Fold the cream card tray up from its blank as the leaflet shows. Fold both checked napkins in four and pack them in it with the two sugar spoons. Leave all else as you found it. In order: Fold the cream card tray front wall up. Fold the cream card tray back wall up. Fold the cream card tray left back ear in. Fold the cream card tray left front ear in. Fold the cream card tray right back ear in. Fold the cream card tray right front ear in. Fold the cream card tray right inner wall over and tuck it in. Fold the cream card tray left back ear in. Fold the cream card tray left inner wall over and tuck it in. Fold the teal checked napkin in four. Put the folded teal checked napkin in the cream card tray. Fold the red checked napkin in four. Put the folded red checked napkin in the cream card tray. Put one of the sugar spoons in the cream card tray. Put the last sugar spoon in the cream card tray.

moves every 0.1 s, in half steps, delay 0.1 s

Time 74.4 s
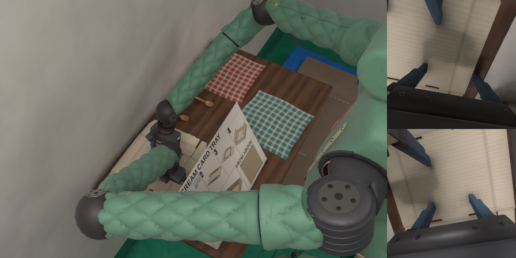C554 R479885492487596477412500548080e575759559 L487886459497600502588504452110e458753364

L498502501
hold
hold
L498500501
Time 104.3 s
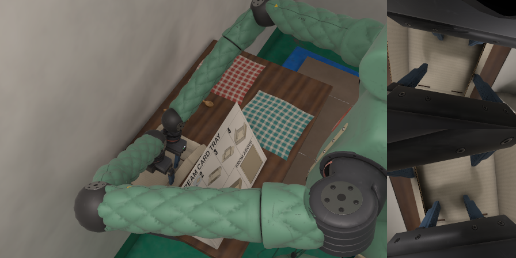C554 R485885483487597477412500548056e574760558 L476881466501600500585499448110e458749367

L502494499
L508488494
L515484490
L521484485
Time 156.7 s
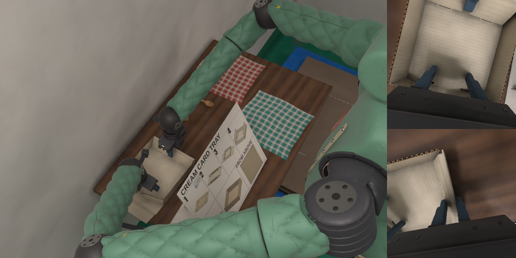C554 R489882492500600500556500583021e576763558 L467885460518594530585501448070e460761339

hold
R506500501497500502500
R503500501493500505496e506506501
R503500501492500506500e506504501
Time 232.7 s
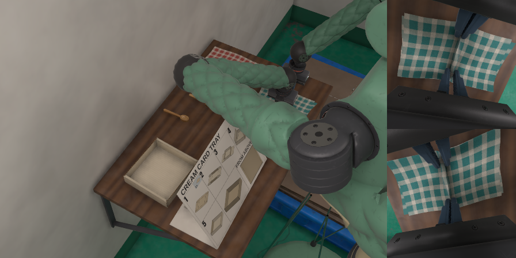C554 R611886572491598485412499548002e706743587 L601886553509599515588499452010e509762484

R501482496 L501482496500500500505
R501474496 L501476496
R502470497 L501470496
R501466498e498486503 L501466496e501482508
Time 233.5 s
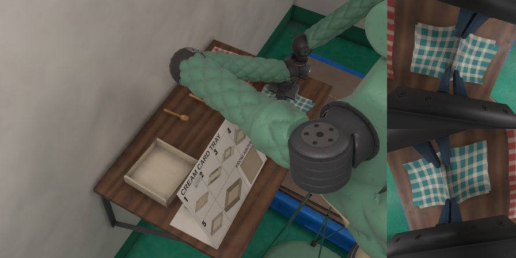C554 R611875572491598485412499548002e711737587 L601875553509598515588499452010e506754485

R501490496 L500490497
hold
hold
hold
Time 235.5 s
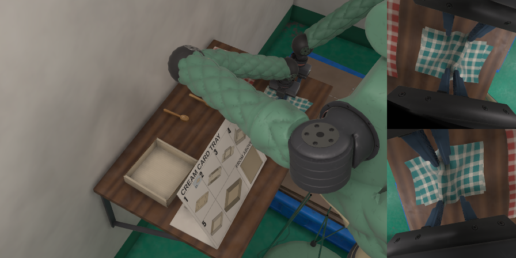C554 R611878572491598485412499548040e710738587 L601874553509599515588499452010e506754485

hold
hold
R507490493501500498495
R515482489
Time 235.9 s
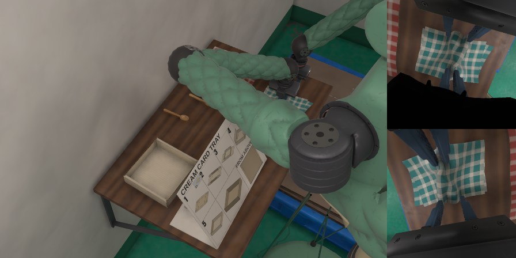C554 R612878572491598485412500548040e710739587 L601874553509599515588499452010e506754485

R518480486500500500500
R518482486
R522492484e506494499
R526504477500500500495e504502498
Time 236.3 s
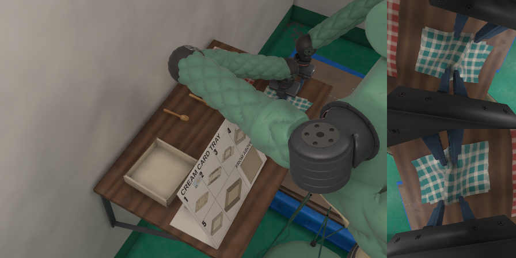C554 R616875570491598485412500548035e714736586 L601874553509599515588499452010e506754485

R526510474e516516492
R526510474500500500495e525528486
R529510474e521522488
R529510474500500500495
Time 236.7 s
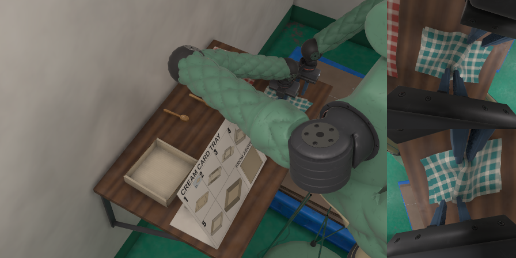C554 R622878565491598485412500548025e720740583 L601874553509599515588499452010e506754485

R517514483
R507520490500500500495
R499524494
R499522494500500500497
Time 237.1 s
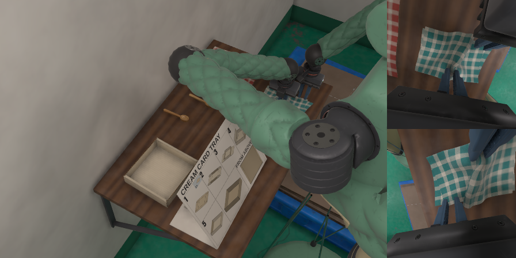C554 R624882563491598485412499548015e720742583 L601874553509599515588499452010e506754485

R501514496
R501508496
R500504497
R500504497
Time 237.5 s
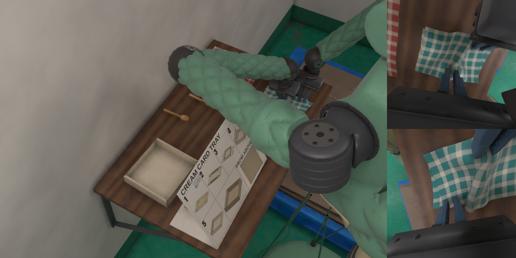C554 R624886563491598485412500548012e719744583 L601874553509599515588499452010e506754485

hold
R501498496
R505498494
R509498491
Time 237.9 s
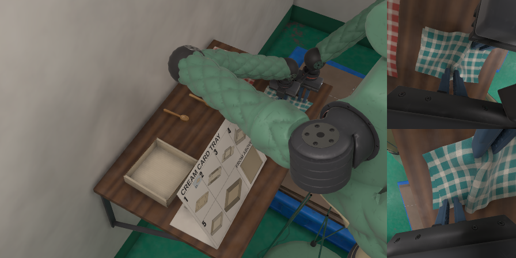C554 R624886563491598485412499548012e719744583 L601874553509599515588499452010e506754485

R511498491
R510498490
R510498490
R510498490
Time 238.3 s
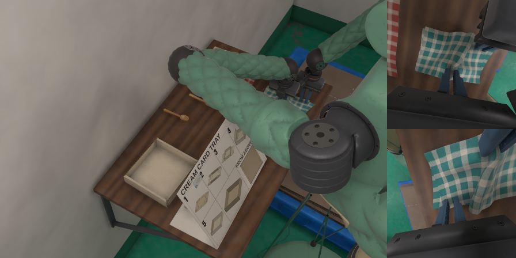C554 R626886561491598485412499548012e721744582 L601874553509599515588499452010e506754485

R510498490
R510498490
R510498490
R510498490
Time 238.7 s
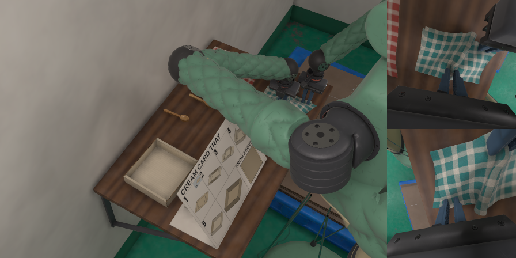C554 R628886560491598485412499548012e723744581 L601874553509599515588499452010e506754485

R510498490
R509498491
R506498495
R502496497
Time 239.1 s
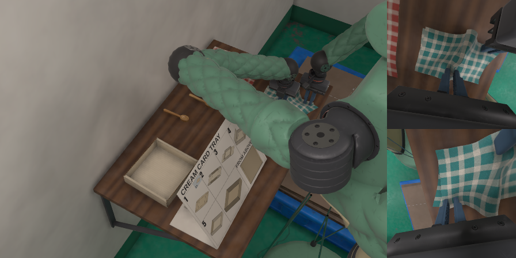C554 R630886559491598485412499548012e724743581 L601874553509599515588499452010e506754485

R500486497
R497476498
R485470507e487488508
R474468516
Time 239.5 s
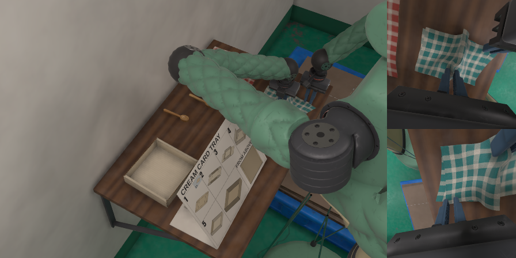C554 R629882559491598485412499548012e725741581 L601874553509599515588499452010e506754485

R468466521
R469468519
R468468521
R468470521
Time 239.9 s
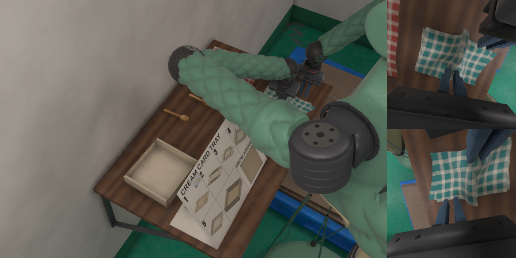C554 R622876565491598485412499548012e722739582 L601874553509599515588499452010e506754485

R469478519
R469488519
R469492519
R471492516
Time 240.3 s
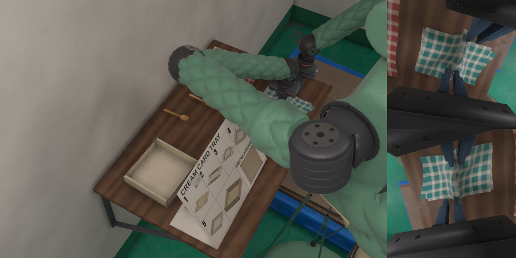C554 R615873569491598485412500548012e718739584 L601874553509599515588499452010e506754485

R481494509e470500511
Re480498508
R500496497
hold
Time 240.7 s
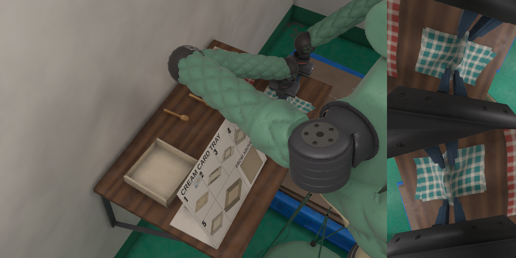C554 R613873571491598485412500548012e715738585 L601874553509599515588499452010e506754485

hold
hold
R499504494493500503528
R497508493488500506500
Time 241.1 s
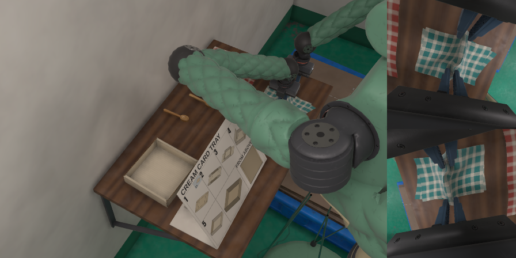C554 R613873571490598483412500548012e715738585 L601874553509599515588499452010e506754485

R499510492485500507500
R499510492484500508500
R497510490486500509500
R496508492486500509500
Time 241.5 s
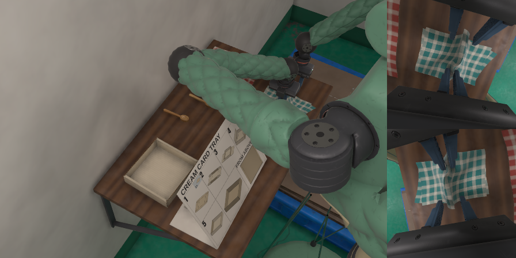C554 R612876570485595472412500548040e716741584 L601874553509599515588499452010e506754485

R499508492484500508500
R497508493487500508500
R497510493491500506500
R497510490
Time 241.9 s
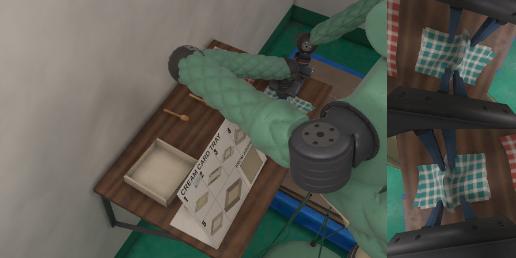C554 R612879569480591463412500548040e717744583 L601874553509599515588499452010e506754485

R496510492
R497512490
R497514490
R497512490
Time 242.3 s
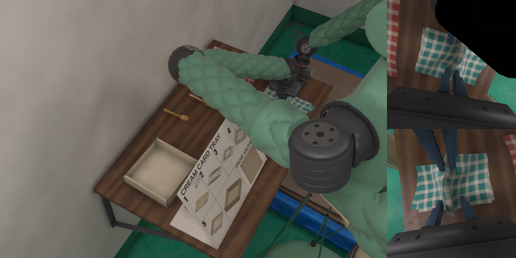C554 R611882567480590463412500548040e715746584 L601874553509599515588499452010e506754485

R497510493e479510505
R497510493
R498506496
R501502496
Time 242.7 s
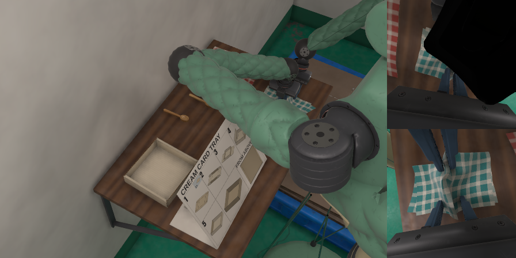C554 R610885567479590463412500548040e713747584 L601874553509599515588499452010e506754485

hold
hold
R500496497501500498496
hold
hold
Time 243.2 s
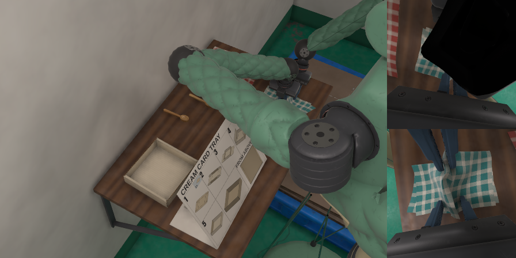C554 R610885567480591463412500548037e713747584 L601874553509599515588499452010e506754485

R501498496500500500496
hold
R500496497500500500496
hold
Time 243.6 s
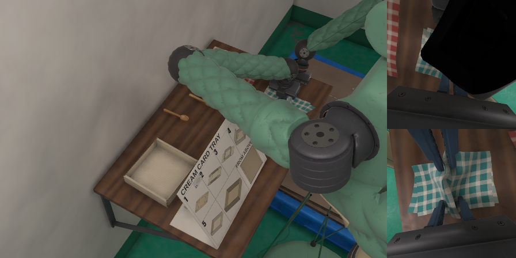C554 R610885566480591463412500548029e713747584 L601874553509599515588499452010e506754485

R500496497500500500496
hold
R502496497502500501496
hold
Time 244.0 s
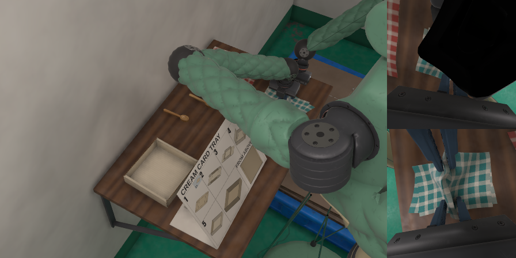C554 R610885567480591463412500548021e713747584 L601874553509599515588499452010e506754485

R500498497500500500496
hold
R500496497500500500496
hold
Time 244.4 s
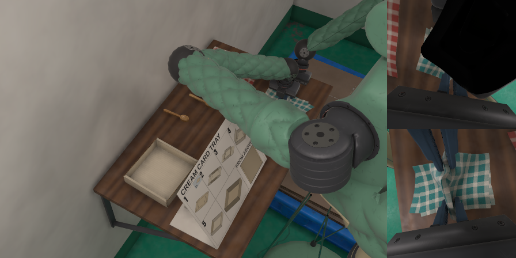C554 R610885567479590463412500548013e713747584 L601874553509599515588499452010e506754485

R500496497500500500497
hold
R501498496501500498497
hold
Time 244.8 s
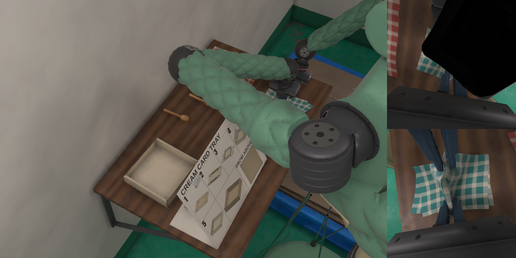C554 R610885566480591463412500548004e713747584 L601874553509599515588499452010e506754485

R500496497500500500497
hold
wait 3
R500498497500500500506
hold
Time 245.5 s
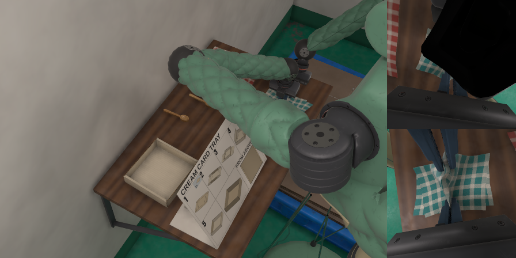C554 R610885567480590463412500548003e713747584 L601874553509599515588499452010e506754485

hold
hold
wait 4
R500486500505500496505 L500496497503500500500
R500476503511500495500
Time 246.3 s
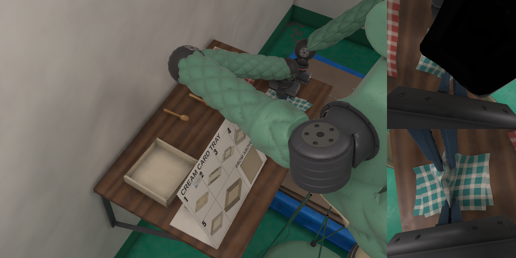C554 R610885567480591463412500548003e713746584 L601874553509599515588499452010e506754484

R499470504511500495500 L501494496503500500500
R500472503509500494500 L501494496504500498500
R499472504509500494500 L500494497504500498500
R500472503509500494500 L500494497504500498500
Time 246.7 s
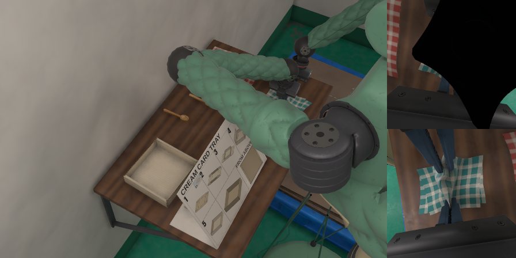C554 R610879568483594470412500548003e714742585 L601873553510598517588500452010e505754484

R499472504509500494500e490482507 L500492497
R498472503509500494500 L500490497503500500500
R499472502 L500486497
R500472500504500498500 L500482497501500498500
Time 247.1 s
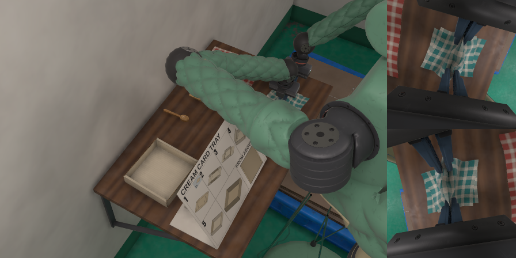C554 R610874570487596476412500548003e714739585 L601872553511598519588500452010e504754483

R500472497504500498500 L501476496
R500472497504500498500 L501474496
R500472500504500498500 L500474497e504486508
R498472499 L500476497
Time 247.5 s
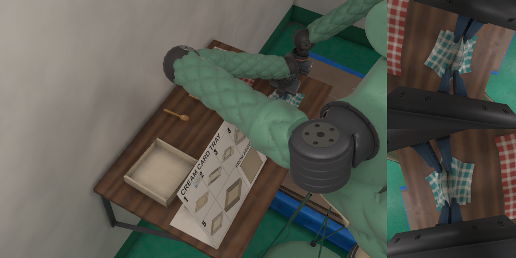C554 R610869570488597478412500548003e716736585 L601868553511597519588499452010e502751483

R501472498504500498500 L500474497
R501474498 L501476496
R500482497 L501484496
hold
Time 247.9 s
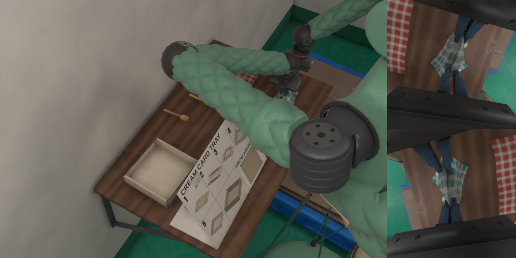C554 R610864570489597480412500548003e718734585 L601863553511597519588499452010e501748483

hold
hold
hold
hold
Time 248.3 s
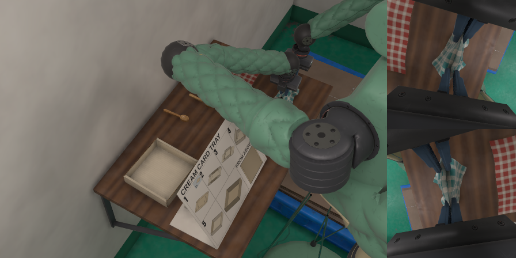C554 R610864570489597480412500548003e718734585 L601863553511597519588499452010e501748483

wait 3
R497476498 L497478498
R493456500 L493460500
R493446500e499478504 L490450500e495470504
R491450499e498480503 L491450499e494466505
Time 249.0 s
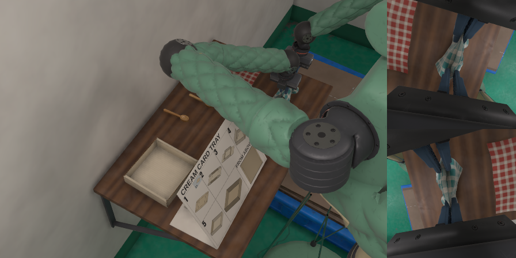C554 R609858571489597480412500548003e719731585 L600858553511597519588499452010e499743483

R490450500 L491450499
R487452501 L488452499
R483456500 L482458502500502500500
R476460502 L475462504
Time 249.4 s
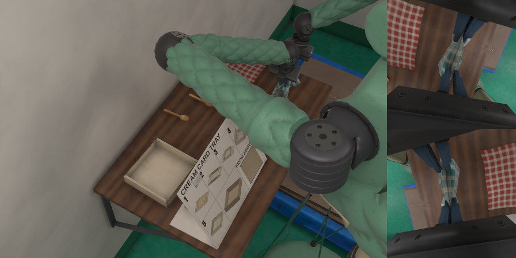C554 R607848571489597480412500548003e720728585 L598848554511597519588499452010e496736482

R465466504501502498500 L463468503
R455476504 L455476504
R444482506 L445480507e479480485
R437484509 L436484510500502503500e477484481
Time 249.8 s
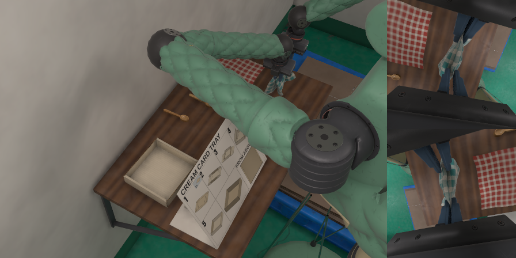C554 R599843573489598481413500549003e713727587 L589843555512597519587499451010e490731478

R436486510 L434488509e477488481
R434486509500502500500e427506519 L433490508
R434488509e428506517 L433488508
R433486508e427500516 L434486509
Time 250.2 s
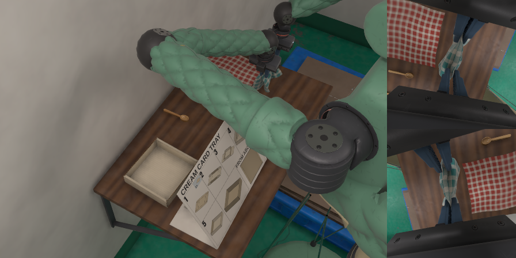C554 R585840575489598480413501550003e701727591 L575840558511598519587500451010e484727472

R434490509 L434490509
R431488510 L431488510500502500500
R433488508 L431488507
R435488505500502500500 L432490505
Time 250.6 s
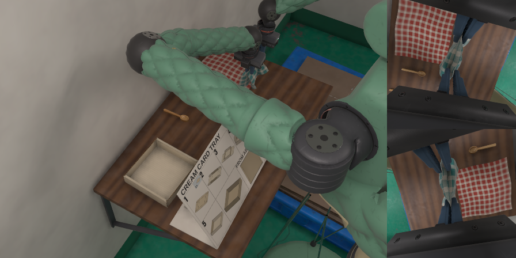C554 R570839578489597480413500550003e687727593 L561838561511598519586500450010e478726466

R436490500 L434490502e480502476
R435490495 L435490495e480498476
R436492486 L439492485e478500472
R438494477 L438494477e476504468
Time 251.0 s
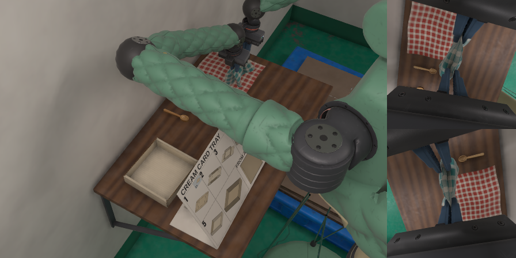C554 R556837578489597480414501550003e675728594 L546837561511598519586500450010e472724459

R439494468 L439496468500502500500e472506460
R442496461500502500500 L439498461e472508457
R446496456 L443498456e473506458
R450496454 L448498452e475500460
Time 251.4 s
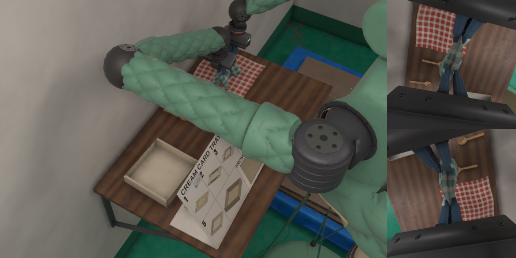C554 R543837571489597480414501551003e662729594 L533837555512597519586500449010e465722449

R454496447 L454498447
R458496442e437512491 L459496443502502501500
R464498437e440510491 L463498439
R469496441502502501500e447510491 L467498439
